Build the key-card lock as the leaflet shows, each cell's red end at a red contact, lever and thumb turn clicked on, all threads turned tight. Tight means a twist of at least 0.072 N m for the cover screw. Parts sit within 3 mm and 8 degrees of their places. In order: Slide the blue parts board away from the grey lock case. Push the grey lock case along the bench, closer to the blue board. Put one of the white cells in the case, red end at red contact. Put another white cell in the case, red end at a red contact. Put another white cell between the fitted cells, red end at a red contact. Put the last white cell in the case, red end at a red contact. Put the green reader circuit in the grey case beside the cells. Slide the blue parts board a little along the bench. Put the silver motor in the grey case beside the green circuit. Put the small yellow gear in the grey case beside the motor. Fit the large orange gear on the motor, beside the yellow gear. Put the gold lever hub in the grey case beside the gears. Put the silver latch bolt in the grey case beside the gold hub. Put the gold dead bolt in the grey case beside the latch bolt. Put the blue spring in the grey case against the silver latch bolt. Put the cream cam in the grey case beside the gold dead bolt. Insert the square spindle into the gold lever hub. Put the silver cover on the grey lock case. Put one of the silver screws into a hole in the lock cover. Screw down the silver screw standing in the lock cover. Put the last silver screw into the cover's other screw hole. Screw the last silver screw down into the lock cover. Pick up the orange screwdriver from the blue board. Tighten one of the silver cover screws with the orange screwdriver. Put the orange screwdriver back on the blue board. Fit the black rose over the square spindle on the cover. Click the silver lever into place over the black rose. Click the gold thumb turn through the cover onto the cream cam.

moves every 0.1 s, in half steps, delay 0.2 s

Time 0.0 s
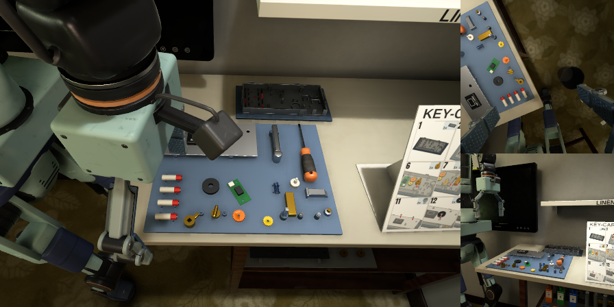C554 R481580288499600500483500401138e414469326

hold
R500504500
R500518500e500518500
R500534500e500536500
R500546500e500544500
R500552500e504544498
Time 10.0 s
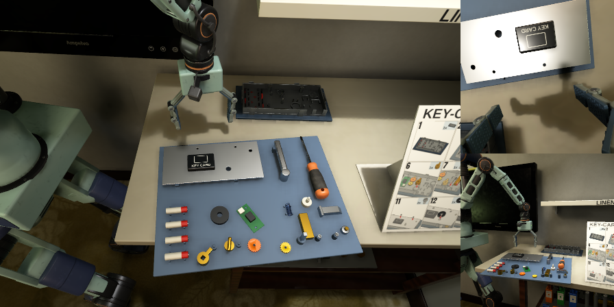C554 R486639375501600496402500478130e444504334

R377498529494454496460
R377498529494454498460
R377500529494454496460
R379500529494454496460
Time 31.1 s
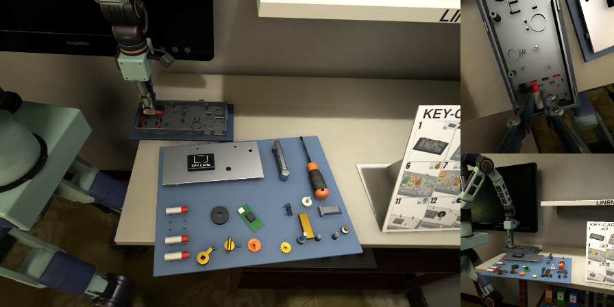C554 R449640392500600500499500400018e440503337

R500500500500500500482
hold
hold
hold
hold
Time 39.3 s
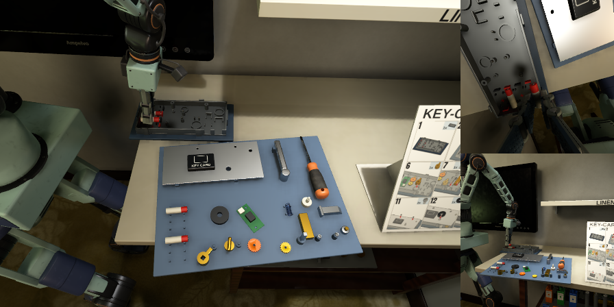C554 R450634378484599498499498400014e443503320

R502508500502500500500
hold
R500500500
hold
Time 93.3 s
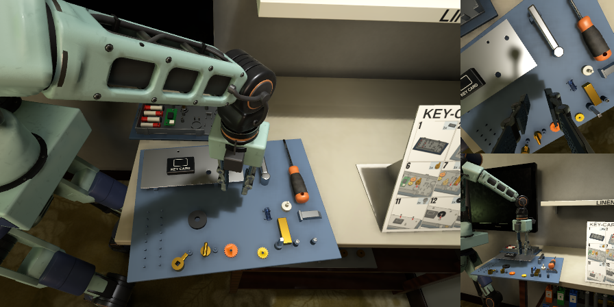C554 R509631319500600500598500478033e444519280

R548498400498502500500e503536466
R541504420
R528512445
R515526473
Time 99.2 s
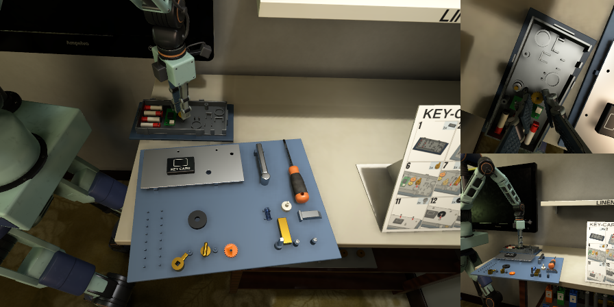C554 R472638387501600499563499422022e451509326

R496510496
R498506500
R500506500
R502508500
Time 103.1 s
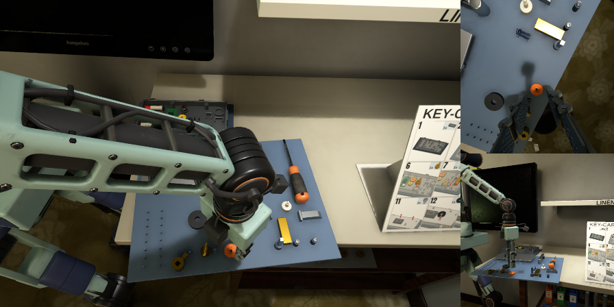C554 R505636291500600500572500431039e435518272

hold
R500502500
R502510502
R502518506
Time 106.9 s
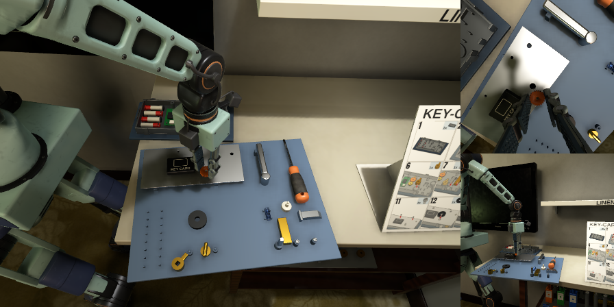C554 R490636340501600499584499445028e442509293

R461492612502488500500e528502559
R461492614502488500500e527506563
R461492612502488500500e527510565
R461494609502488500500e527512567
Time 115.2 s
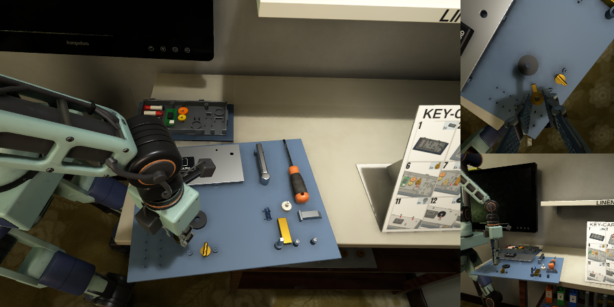C554 R478637300500600499584500445024e418509273

R503490628502474500500e554500540
R503490628502474500500e558504544
R503490630502476500500e562508549
R505490630502476500500e562512551
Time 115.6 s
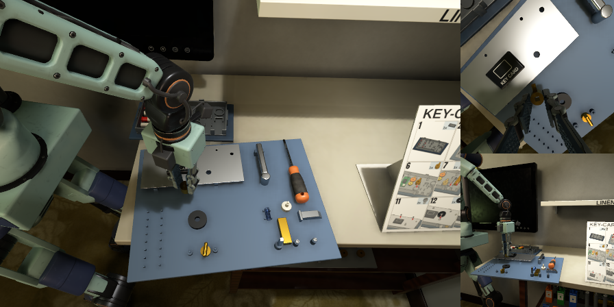C554 R479635328500600499593499463024e429507283

R505490628502476498500e562516557
R505490628502476498500e562520561
R503490626502476500500e561522565
R503492620502476500500e555526566
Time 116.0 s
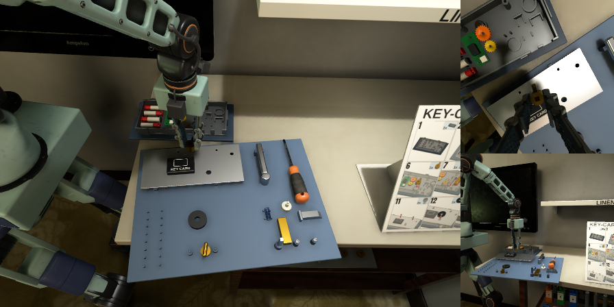C554 R481632357501600499598499481024e443509295

R502504594502480498500e546526558
R501518564502488498500e536526544
R501532532502494500500
R500540510
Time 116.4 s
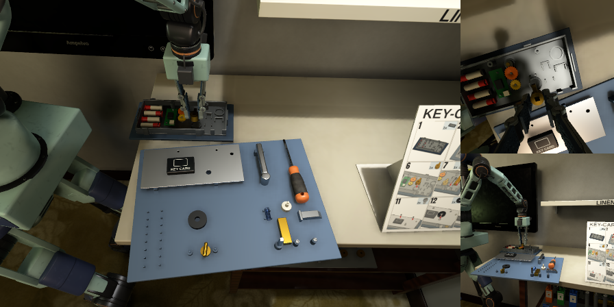C554 R481633380501600499600499497024e455515310

R500526500
R500508498
hold
hold
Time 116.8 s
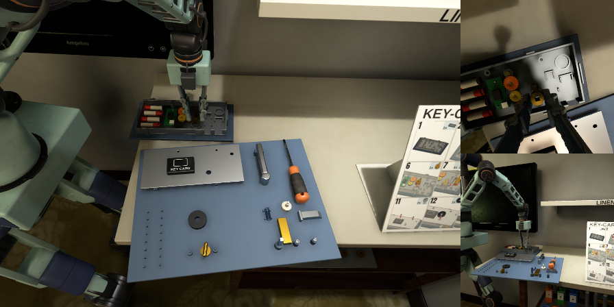C554 R481639383501600500600499498024e460519314

R500508496
R498516494
R498512496
R500504498
R502504498
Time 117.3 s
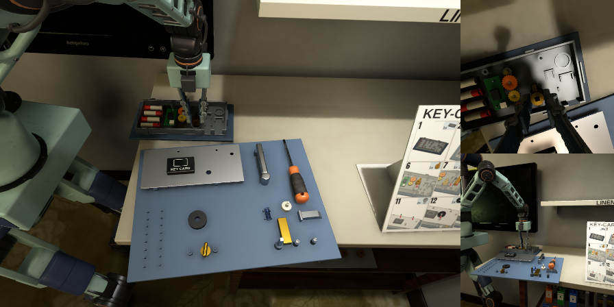C554 R481641382501600500600499498024e461519314

R500508500
R500506500
hold
hold
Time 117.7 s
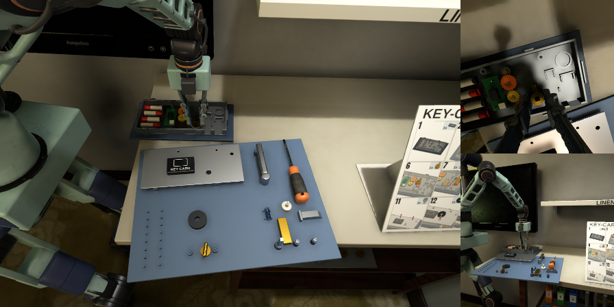C554 R481642382501600500600499498024e461520314

R500504496
R500502494
R502502494500500500500
R504502496
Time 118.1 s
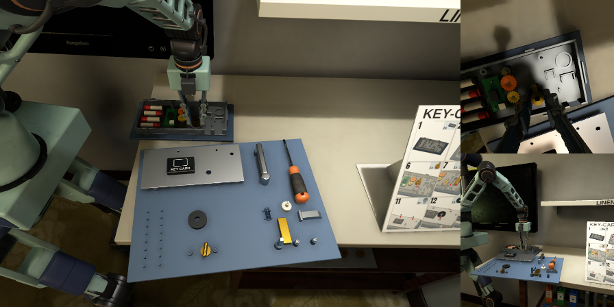C554 R481642382501600500600499498024e461520314

R504504500
R504504502
R500502502
R498502502
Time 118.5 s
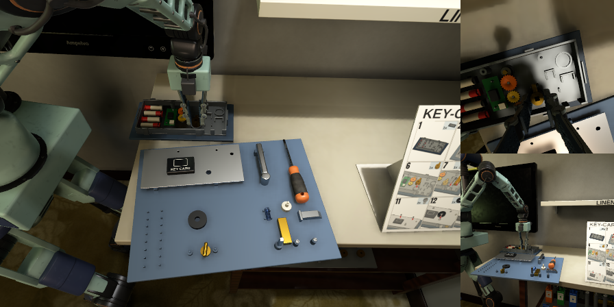C554 R481642382501600500600499498024e461520314

R496502498
R496500496
R498500496
R500500496
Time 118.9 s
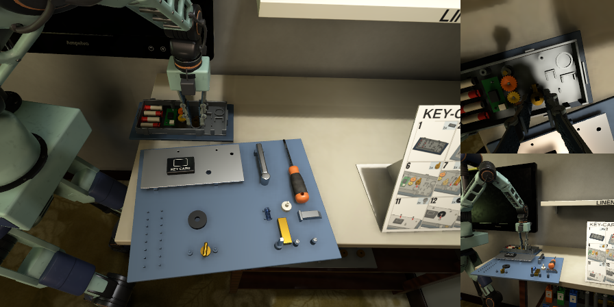C554 R481642382502600500600498498024e461520315

R502500498
hold
R500502498
hold
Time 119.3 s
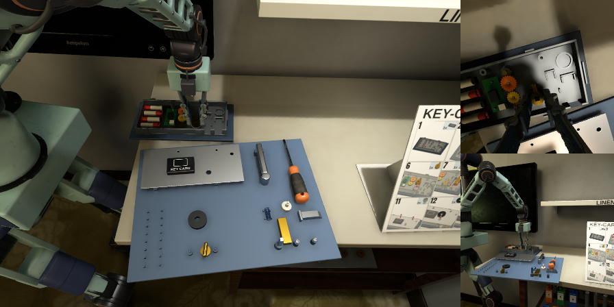C554 R481642382501600500600499498024e461520314

hold
R500502498
R500504498
hold
hold
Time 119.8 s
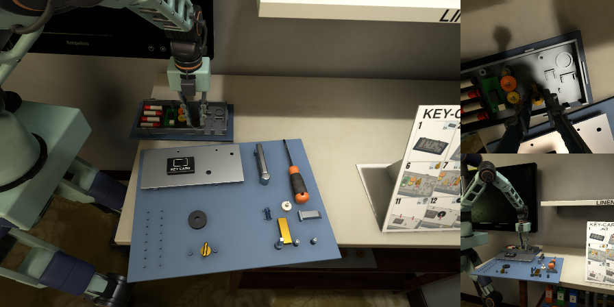C554 R481643382501600500600499498024e461520314

hold
R500504498500500500510
R500504498500500500504
R500502500
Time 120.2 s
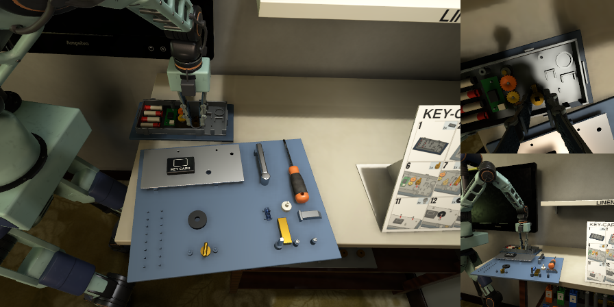C554 R481643382501600500600499498024e461520315

hold
hold
hold
R502470500
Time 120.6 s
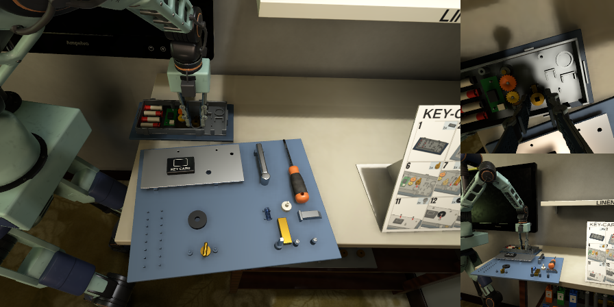C554 R481643382501600500600499498028e461520315

R506442496500502500500e477478479
R521450479500512500500
R540474460500524502497
R563488441500536502500
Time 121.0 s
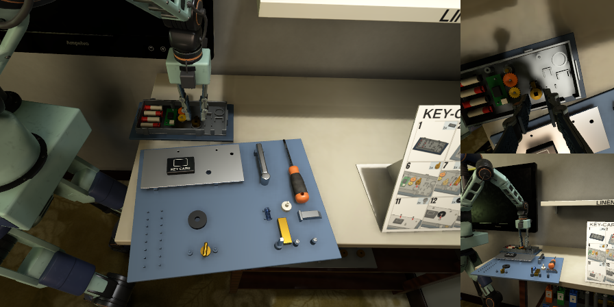C554 R482635381502600500600498497028e459517312

R581494423500546500500
R588498414500552500500e498510462
R588498414500552500500e501516466
R590498414498552500500e505516472
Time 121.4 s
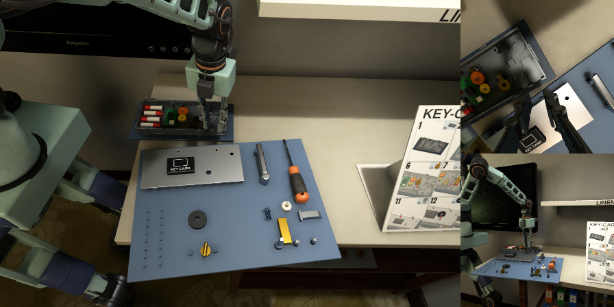C554 R497633367501600500595499467025e456516305

R590496414498552500500e509518478
R590496414500552500500e511522480
R588498416500552500500e515526485
R588498416498552498500e519528487
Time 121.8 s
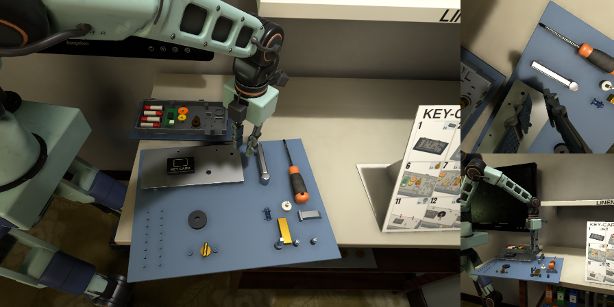C554 R516632347500600500574500433025e457520298

R588496416498552498500
R590496414498552500500
R585498417500550500500
R575498427500544498500
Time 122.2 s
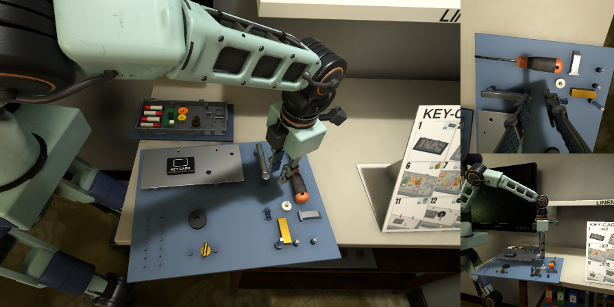C554 R536631328499600500541500409025e461527295

R560500442498534498500
R537514466498522498500
R519528485498510498500
R506522494
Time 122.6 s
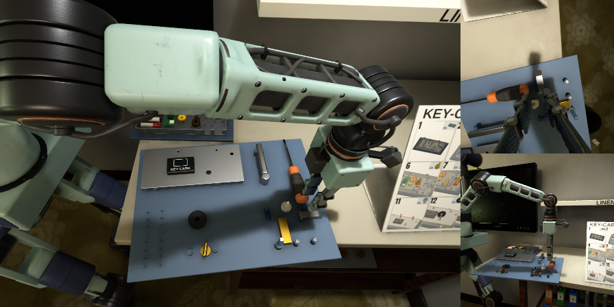C554 R550631313499600500512500401025e468537296

hold
hold
hold
R502514500e502510494
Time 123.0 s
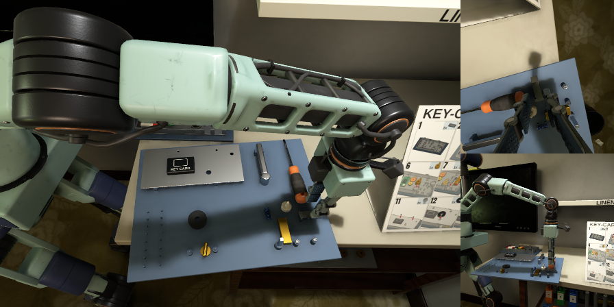C554 R552635312499600500510500400025e470540296

R502528500e504518492
R500540500
R500540500
R500532500
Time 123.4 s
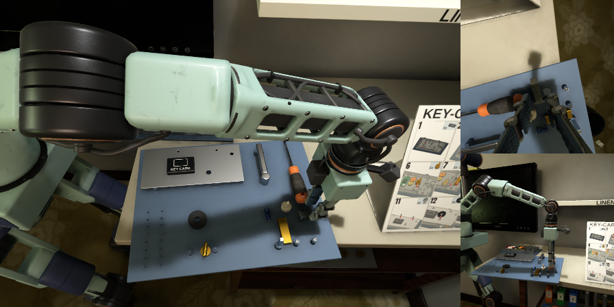C554 R552639312500600499510500400025e470542295

R500518500500500498500
hold
R500500498
hold
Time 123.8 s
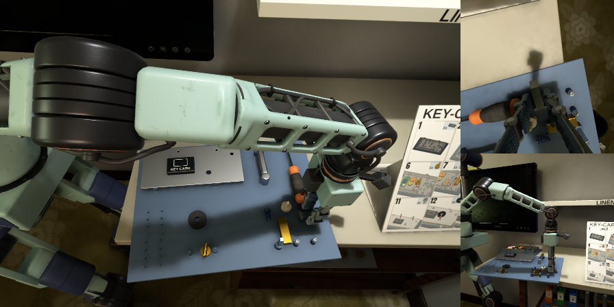C554 R552645312500600500510500400025e472545295

R500500500500500500484
hold
hold
hold
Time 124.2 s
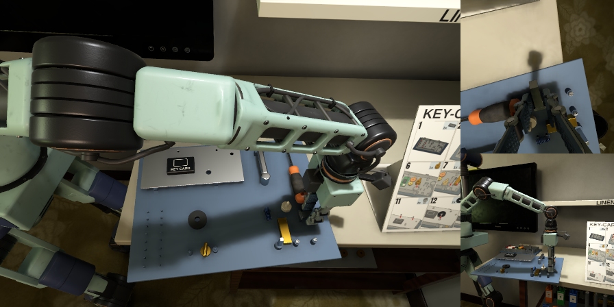C554 R552645312500600499510499400021e471545295

hold
R500500500500500500494
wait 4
R500480500
R500458502
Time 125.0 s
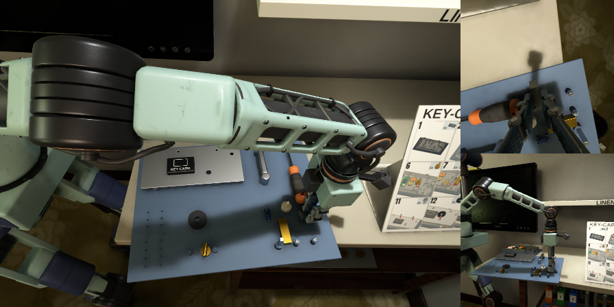C554 R552645312500600499510499400015e471545295

R492444510500508500500
R479446521500518502500
R456464544500532502500
R435484567502548500500
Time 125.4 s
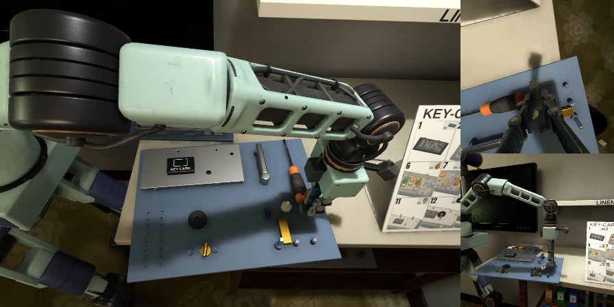C554 R551636314500600499505499400015e470540295

R423494581500560500500e465434525
R416494587502566502500
R414496589502566502500
R414494589502566502500
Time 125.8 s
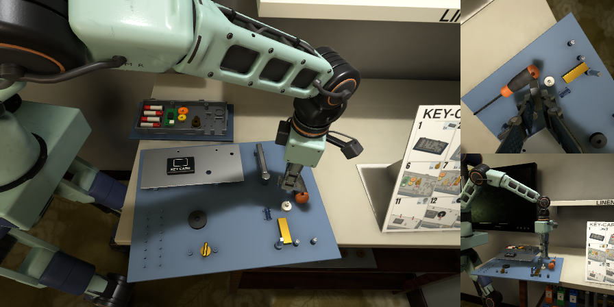C554 R536632329501600499467499405015e463526300

R414494589502566502500
R416494587502566502500
R416494587502566502500e464460557
R416494589502566502500e462466554
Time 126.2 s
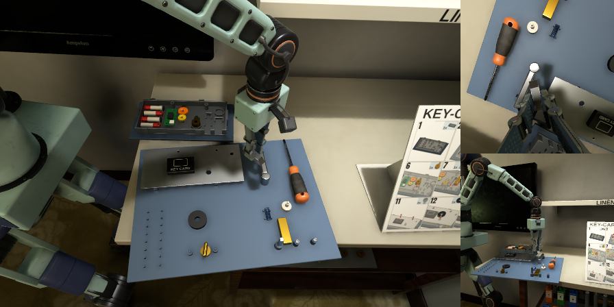C554 R517631348500600500426500433015e454513312

R414494589500566502500e462470558
R419494583500564502500e464474557
R433500569502554500500e472482545
R454508548500538500500
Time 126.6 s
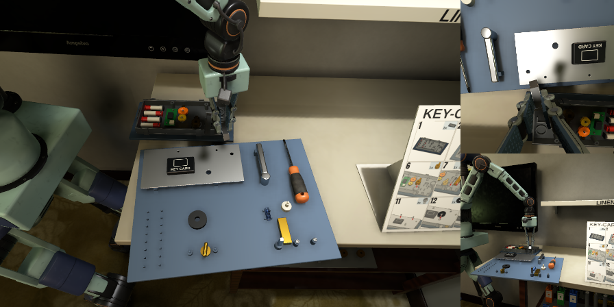C554 R499630368500600500403500477015e446505325

R477524525500520502500
R492538508
R498528502502502500500
hold
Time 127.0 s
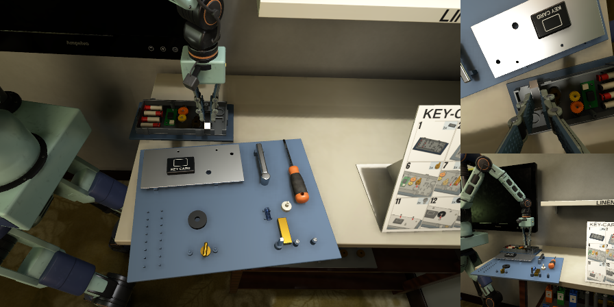C554 R490634377500600499400500501015e442503333

R500498500
hold
hold
R498504502
R498508506
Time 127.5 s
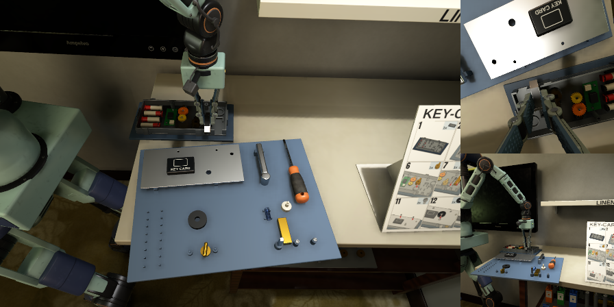C554 R490636377501600500400501502015e444504334

R498508504
hold
R500504500
R500506500
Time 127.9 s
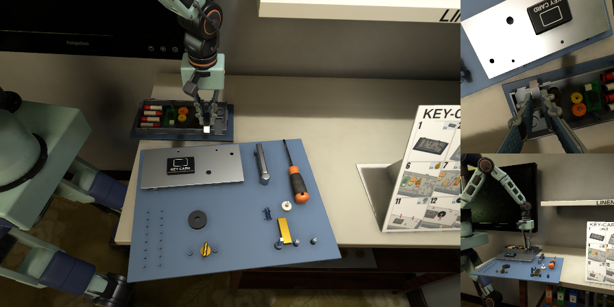C554 R490637378501600500400501502015e445505335

R500506502
hold
hold
R500504502
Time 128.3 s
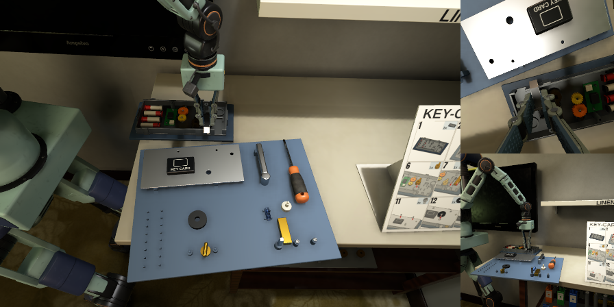C554 R489638378501600500400501502015e445505335

R498502504
R496502502
R496502498
R500502494
R504502494
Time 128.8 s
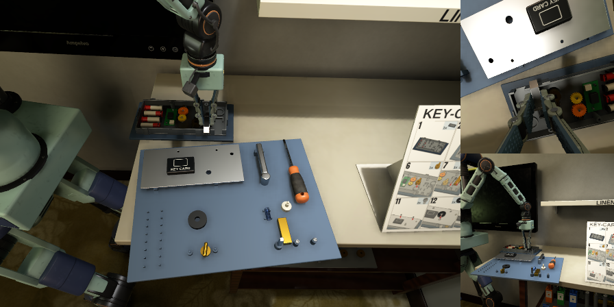C554 R489638378501600500400501502015e445505335

R506502498
R506502504
R502502506
R500500506
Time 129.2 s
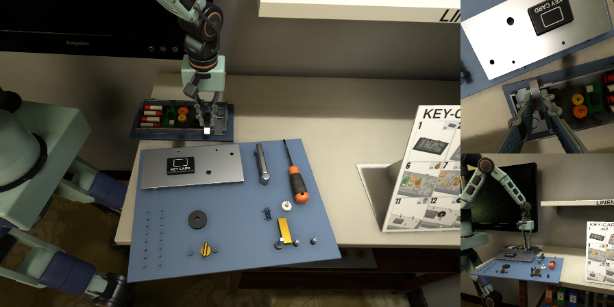C554 R490638377500600500400500502015e445505335

hold
R498498498
hold
R498500498
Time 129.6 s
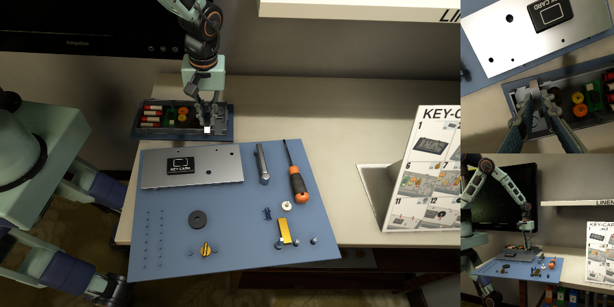C554 R490638378501600500400501502015e446505335

R500502500
hold
hold
hold
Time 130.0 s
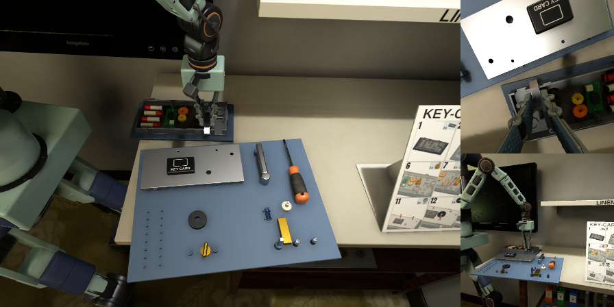C554 R490638378501600500400501502015e445505335

R500514500
R500526500
R498522500
R500510500
hold
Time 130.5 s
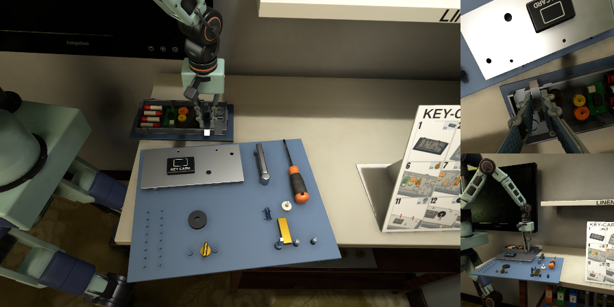C554 R490641378500600500400500502016e447507336

hold
hold
R500500500500500500510
R500500500500500500503
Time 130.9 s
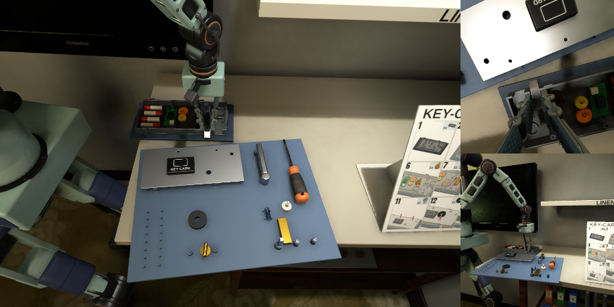C554 R490643378501600500400501502015e448507336

hold
hold
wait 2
R500470498
R502442494500498500540
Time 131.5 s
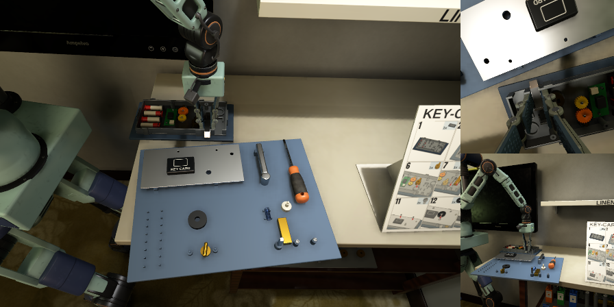C554 R490643378501600500400501502019e448507336

R513442479500486500540
R528464457500472500540
R547482428500454500540e510504442
R560494406500440500540
